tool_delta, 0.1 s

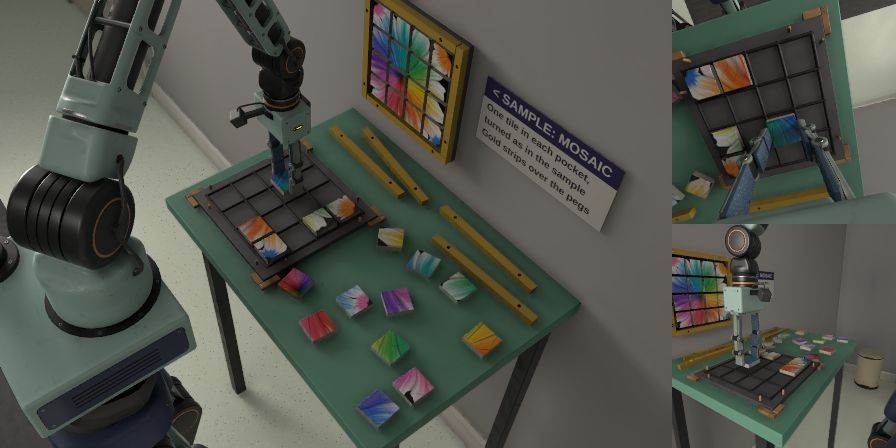R -95 978 981, -1 100 0, -59 -1 80, 46. Base. Camera 1035, 0 75 66, 100 0 0

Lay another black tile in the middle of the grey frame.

R501499505500500499491 B500500500
